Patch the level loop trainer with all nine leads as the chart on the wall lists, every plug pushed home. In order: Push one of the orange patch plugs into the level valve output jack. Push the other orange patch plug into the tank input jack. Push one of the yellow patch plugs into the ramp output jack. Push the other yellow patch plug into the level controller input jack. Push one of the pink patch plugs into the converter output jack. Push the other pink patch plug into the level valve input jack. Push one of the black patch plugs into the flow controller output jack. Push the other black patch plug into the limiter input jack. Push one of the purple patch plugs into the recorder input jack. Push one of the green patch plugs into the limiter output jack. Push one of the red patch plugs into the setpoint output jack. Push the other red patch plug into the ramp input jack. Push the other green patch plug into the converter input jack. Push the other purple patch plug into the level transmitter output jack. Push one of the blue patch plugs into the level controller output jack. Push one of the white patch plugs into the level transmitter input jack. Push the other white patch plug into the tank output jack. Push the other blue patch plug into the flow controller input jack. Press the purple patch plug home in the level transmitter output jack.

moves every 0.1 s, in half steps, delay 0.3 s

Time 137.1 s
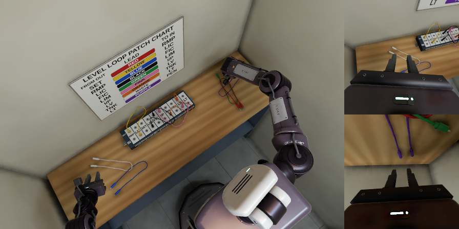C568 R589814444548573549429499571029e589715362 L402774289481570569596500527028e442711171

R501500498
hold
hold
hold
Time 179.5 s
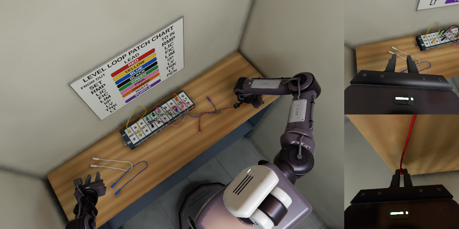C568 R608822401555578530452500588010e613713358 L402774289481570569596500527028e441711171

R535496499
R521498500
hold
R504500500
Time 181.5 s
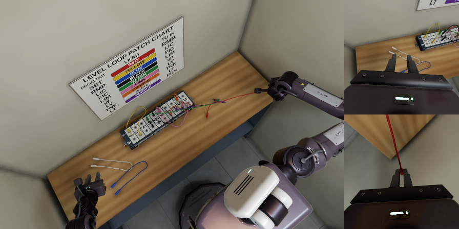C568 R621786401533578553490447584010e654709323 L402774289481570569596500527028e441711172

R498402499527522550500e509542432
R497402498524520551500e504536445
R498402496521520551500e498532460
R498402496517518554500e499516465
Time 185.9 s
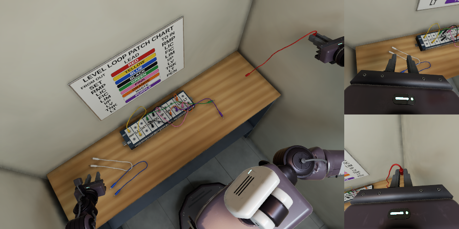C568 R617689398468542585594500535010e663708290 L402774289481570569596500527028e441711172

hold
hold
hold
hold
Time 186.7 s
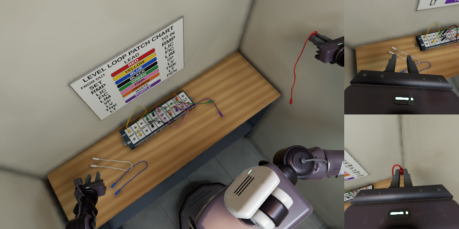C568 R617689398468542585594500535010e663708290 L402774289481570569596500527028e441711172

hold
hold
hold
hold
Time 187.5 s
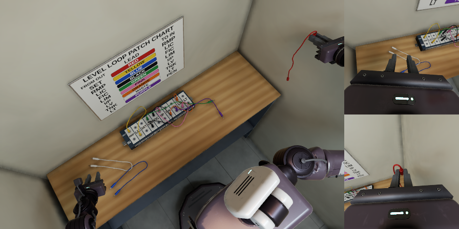C568 R617689398468542585594500535010e663708290 L402774289481570569596500527028e441711172

hold
hold
hold
hold
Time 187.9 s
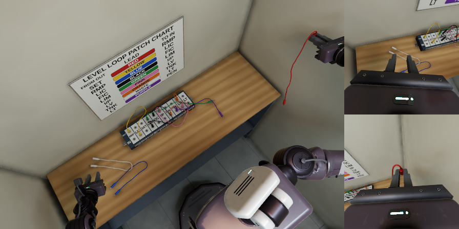C568 R617689398468542585594500535010e663708290 L402774289481570569596500527028e441711172

hold
hold
hold
hold
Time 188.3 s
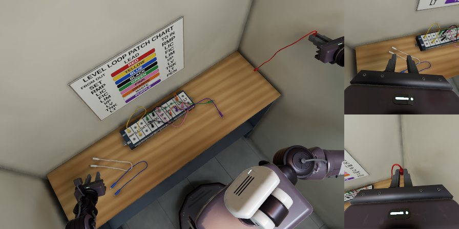C568 R617689398468542585594500535010e663708290 L402774289481570569596500527028e441711172

hold
hold
hold
hold
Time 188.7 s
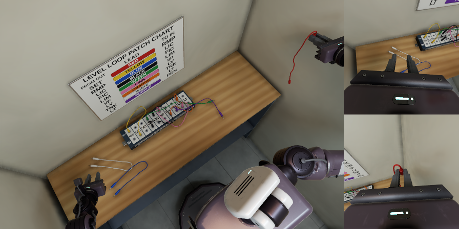C568 R617689398468542585594500535010e663708290 L402774289481570569596500527028e441711172

hold
hold
hold
hold
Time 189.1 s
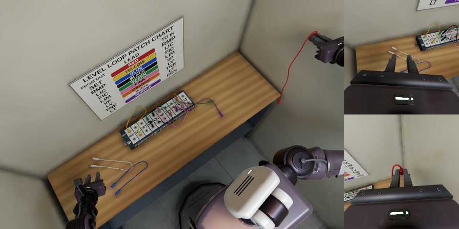C568 R617689398468542585594500535010e663708290 L402774289481570569596500527028e441711172

hold
hold
hold
hold
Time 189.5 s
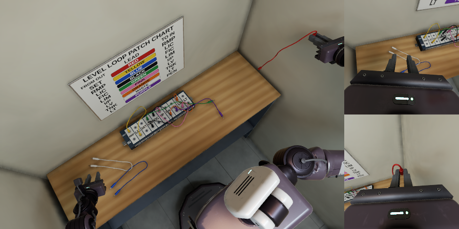C568 R617689398468542585594500535010e663708290 L402774289481570569596500527028e441711172

hold
hold
hold
hold
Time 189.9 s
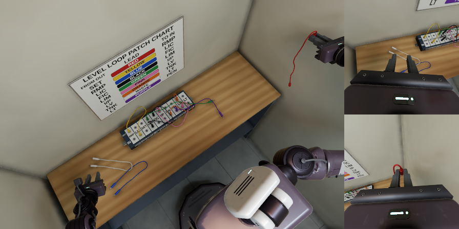C568 R617689398468542585594500535010e663708290 L402774289481570569596500527028e441711172

hold
hold
hold
hold
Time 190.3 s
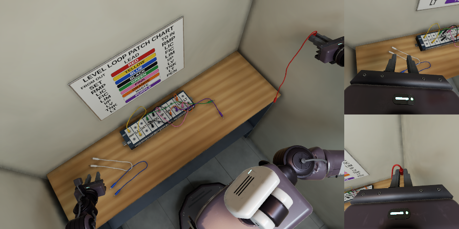C568 R617689398468542585594500535010e663708290 L402774289481570569596500527028e441711172

hold
hold
hold
hold
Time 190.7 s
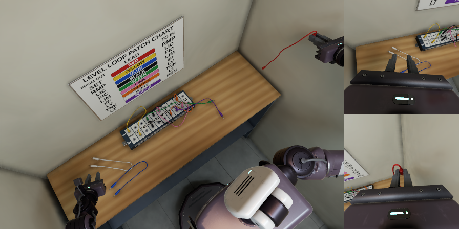C568 R617689398468542585594500535010e663708290 L402774289481570569596500527028e441711172

hold
hold
hold
hold
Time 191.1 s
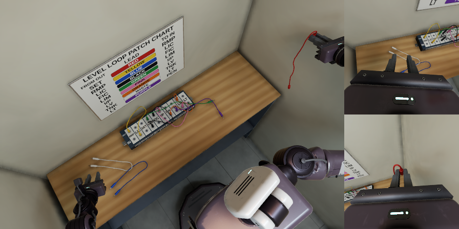C568 R617689398468542585594500535010e663708290 L402774289481570569596500527028e441711172

hold
R485504494
R465512489498498499500
R435522481498492496500
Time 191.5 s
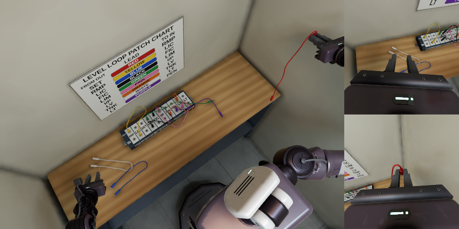C568 R617689398468542585594500535010e663708290 L402774289481570569596500527028e441711172

R407532477496488495500
R390540474493486496500
R384542470493482496500e495494545
R382542469494482494500e491490559
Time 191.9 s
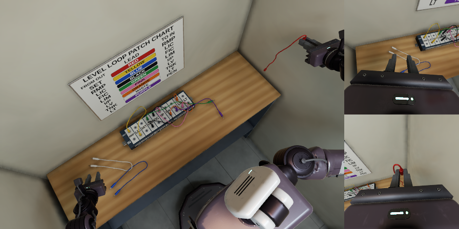C568 R607693395466544583592499538010e663708291 L402773289481570569596500527028e441711172

R385542468494482494500e488484565
R385544468493480496500e481484572
R384542465493480496500
R383542463496482495500
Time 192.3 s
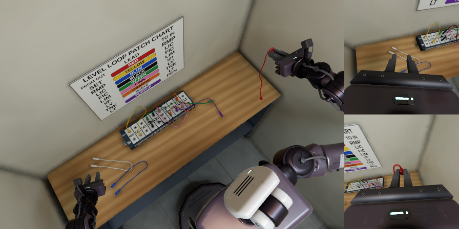C568 R581702390458550576587498550010e662706300 L402773289481570569596500527028e441711172

R385542459496482495500
R389540452495480497500
R392540442495480497500
R396540436495480497500
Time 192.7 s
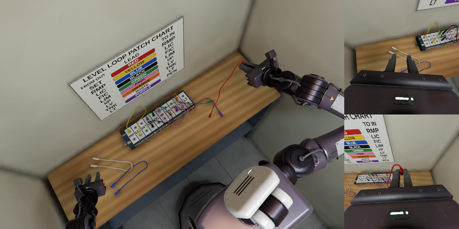C568 R555712383450555567579497561010e657703319 L402774289481570569596500527028e441711172

R398538432495480497500e400506593
R398538429495482497500e396490581 Le496496502
R399538428497482498500e397468563
R401538427497482498500e399454548
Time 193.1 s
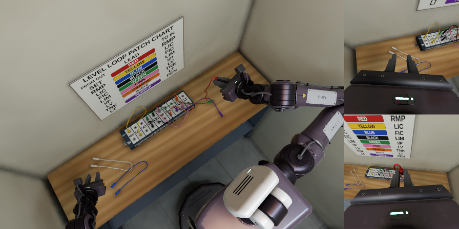C568 R533720373443558558570498571010e641703341 L402774289481570569596500527028e441711172

R403542428497482498500e396452537 L501496498500500500500
R409550434497486498500e385470531
R414562441e376502527 L503498499
R423580453499496502500e387534520
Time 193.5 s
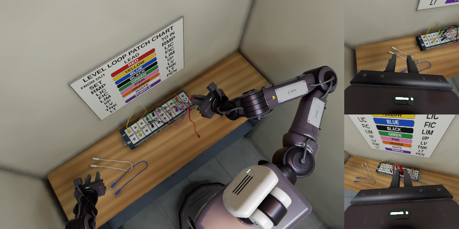C568 R510729358437561548560499580010e619697356 L402774289481570569596500527028e441711172

R437596466
R454608480
R466616492
R472620500e493564500
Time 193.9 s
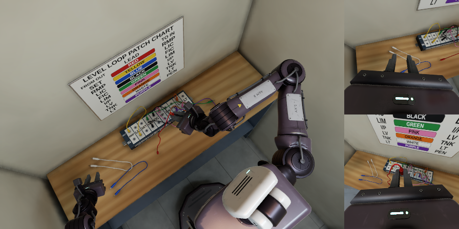C568 R490743345435563543554499584010e593696362 L401774289481570568596500527028e441711172

R474622506e493548496
R467620513e481536496
R458614520e463530492
R445600531e447528488
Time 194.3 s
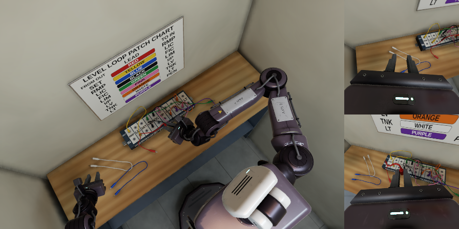C568 R480768343434562542554500584010e584710362 L401774289481570568596500527028e441711172

R436586539e438530483
R437564542e444528481
R445544535e453524482
R462526526e467518485
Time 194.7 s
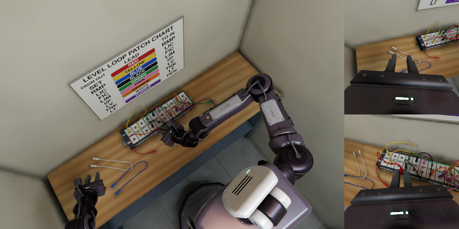C568 R468796348434562543554499584010e576717361 L401774289481570568596500527028e441711172

R478514518e478512490
R491504511
R499502506
hold
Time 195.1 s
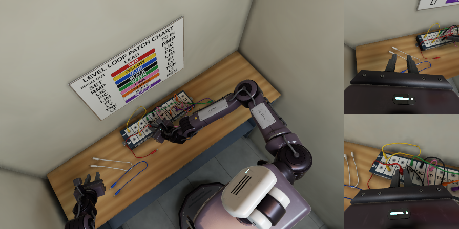C568 R456805355434562542554499584010e566722357 L401774289481570568596500527028e441711172

hold
R503498499
hold
R499500502
R477508517
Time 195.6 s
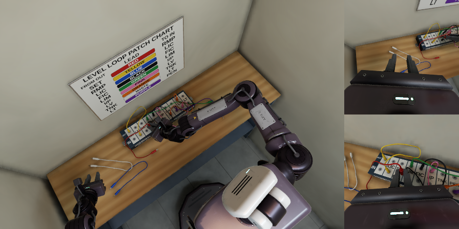C568 R455806356434562542554500584010e564723357 L401774289481570568596500527028e441711172

R456518532
R448522534
R452518530
R470514520
R488510509
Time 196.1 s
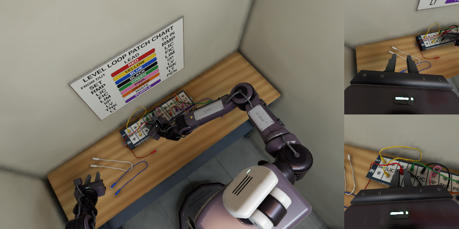C568 R452807359434562542554500584010e560725355 L402774289481570568596500527028e441711172

R498508503
R503508499
R504508500
R504510500
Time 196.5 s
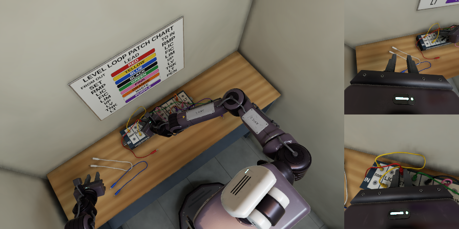C568 R442812365434562542554500584010e554728351 L401774289481570568596500527028e441711172

R504514498
R505518499
R505514499
hold
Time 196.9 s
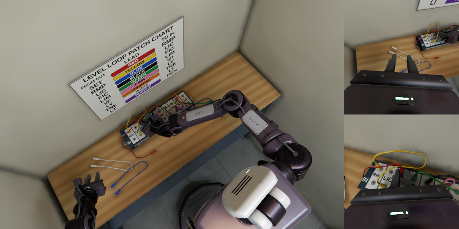C568 R442814365434562542554500584010e553729350 L401774289481570568596500527028e441711172

R505508499
hold
R505510499
R506516497
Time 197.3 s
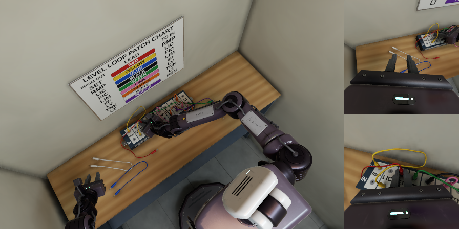C568 R442816365433561543554500584010e553730349 L401774289481570568596500527028e441711172

R506522497
R506526497
R506526497498500496500
R509524496
hold
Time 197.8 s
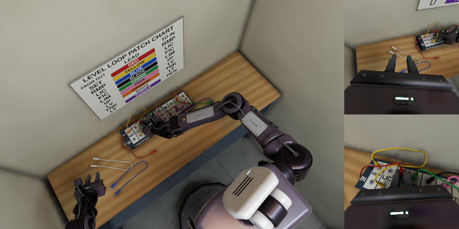C568 R442816365433561543554500584010e553731349 L402774289481570568596500527028e441711172

R508524498
R505522499
R504514500
R503506499
R503504499
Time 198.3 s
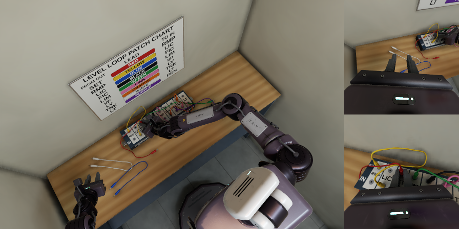C568 R442817365433560543554500584010e553731349 L402774289481570569596500527028e441711172

hold
hold
hold
R503500499 L516498509500496493500
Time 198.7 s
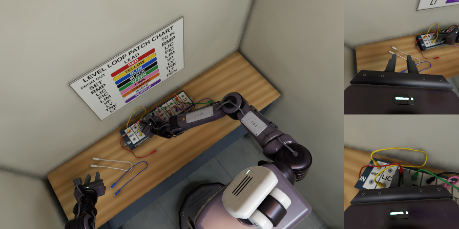C568 R442817365434562543554500584010e553731349 L401774289481570568596500527028e441711172

R503496499500500500511 L532500521501492482500
L552502537502482464500
R504494498 L573504549501472445500
R511484493 L582508554499466437500
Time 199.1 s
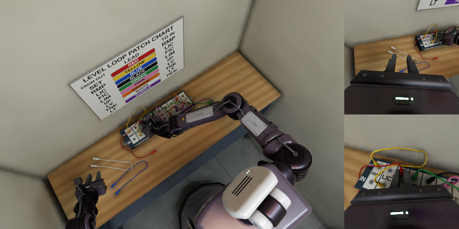C568 R442817365434562543554500584010e553731349 L403774290483571568596496529028e441711172

R525472489 L582512554496464435500
R541448477 L582516554491462435500
R558426471500500500508 L580518553489462436500
R577416475e565448540 L579522550486460436500e466480579
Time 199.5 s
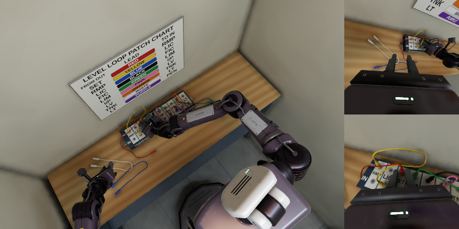C568 R443815365434562543554500584021e554730350 L416775299496575566582465545028e434708181

R590416488498502499500 L575528550483460437500
R601428512498502496500 L573534549479462440500
R607440534 L572542546477462440500
R611446548498500496500 L567550543473460443500
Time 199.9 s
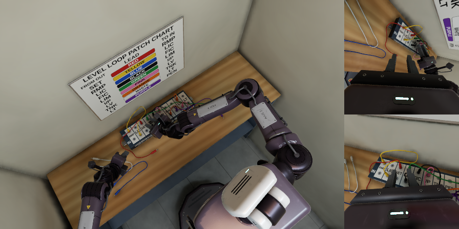C568 R455801359434562542554500584029e566721358 L433780311515578561541439568028e426704196

R613450549498502496500 L561558538469460443500
R613450549498502496500e621460491 L552566530466462443500
R611450548 L543572522464464447500
R611450548498500496500 L533576515463466453500
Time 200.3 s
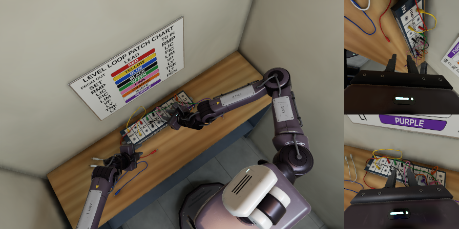C568 R480786366436565542555500584029e590711362 L450791323536577552485450585028e422705214

R612452546498502496500 L524576507466470459500
R611450548498502496500 L512556503478480474500
R611450548 L505536499489490487500
R611452548498500496500 L501516498496496495500
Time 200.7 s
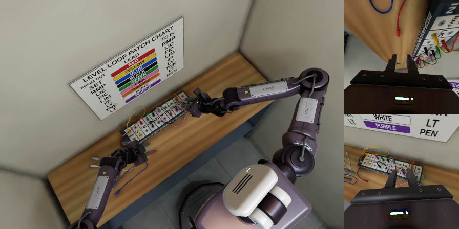C568 R502776375438566541555500583029e618704357 L458805327551574543452483586028e422714230

R611462548 L499506497
R610490550498502496500 L499502497
R606520548
R592536541499502497500e530518453
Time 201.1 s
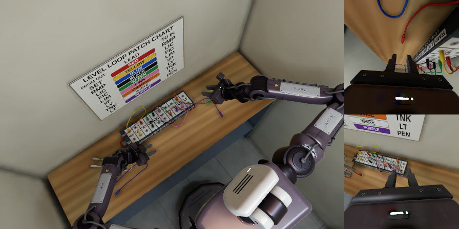C568 R529765387439569540556500583029e641705341 L460815328557572540442500582028e424721235

R574538531499502497500 Le500496507
R549528519
R529518510
R516510505
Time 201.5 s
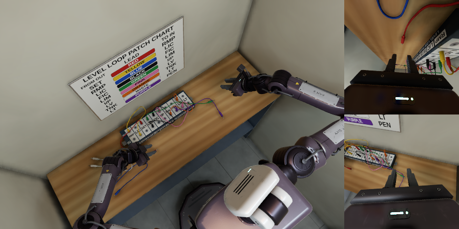C568 R551769396441570540557500582029e652709326 L460815328557572540442500582028e424721235

hold
R501498498
hold
hold
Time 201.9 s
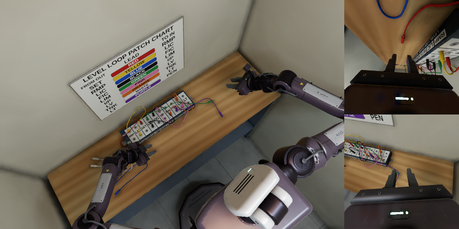C568 R557773399442571540557500582029e654709323 L460815328557572540442500582028e424720236

hold
hold
R498498496
L498500496
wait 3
L498518496500502500493
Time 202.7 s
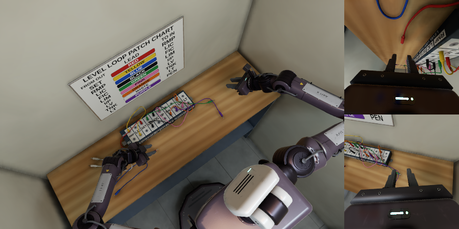C568 R557773399442571540557500582029e654709323 L460815328557572540442500582028e424720236

L496538495500504500500
L496552495
L497554498500502500500
L499544497
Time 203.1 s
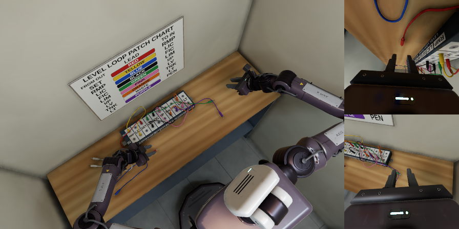C568 R557773399442571540557500582029e654709323 L460818327557572539443500582028e424721236

L499528497
R500496496 L500512496
hold
hold
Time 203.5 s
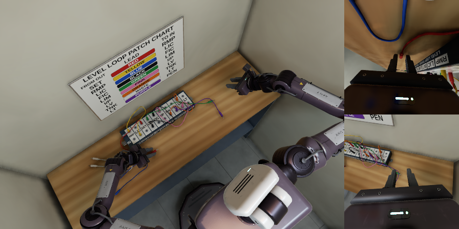C568 R557773399442571540557500582029e654709323 L459828327558572538445500583021e427727241

L500504496500500500479
hold
hold
hold
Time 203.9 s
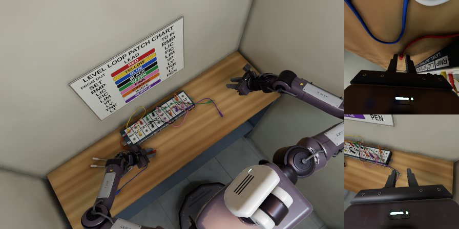C568 R557773399442571540557500582029e654709323 L459829327558572539444500583021e427728241

hold
hold
L500504500
hold
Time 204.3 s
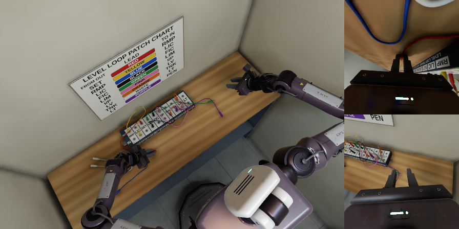C568 R557773399442571540557500582029e654709323 L459829327558571539444500583010e427728241

hold
L501486498
L503470495502500504500
L502454497513508514500
L500454493522516529500e484458475
L497462494527520541500
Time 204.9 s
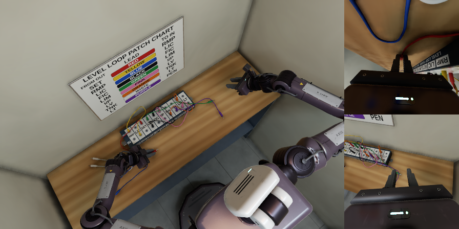C568 R557773399442571540557500582029e654709323 L459827327558572539444500583009e427727241

L496474495529522549500
L497480498527526553500
L496480500525528553500
L496480500520526553500
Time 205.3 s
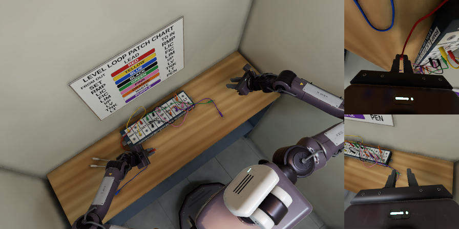C568 R557773399442571540557500582029e654709323 L459819327547576544455478587009e423719234

L497480498518526552500
L497480498515528555500e498478511
L496480500511528557500
L495480504508528558500e500494516
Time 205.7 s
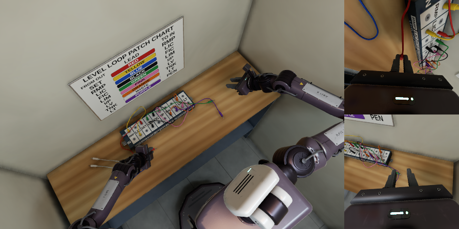C568 R557773399442571540557500582029e654709323 L458815327525582552488449585009e422714231

L494482506506528557500e504502521
L492486509502526557500
L488488514499526557500
L484490516494526559500e510498554
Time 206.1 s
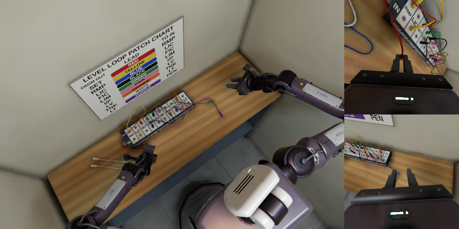C568 R557773399442571540557500582029e654710323 L457810327499582558535446577009e422711233

L482494515492524558500e515510550
L477496517490522557500e517510554
L474496517488520553500e521502560
L472498516492514534500
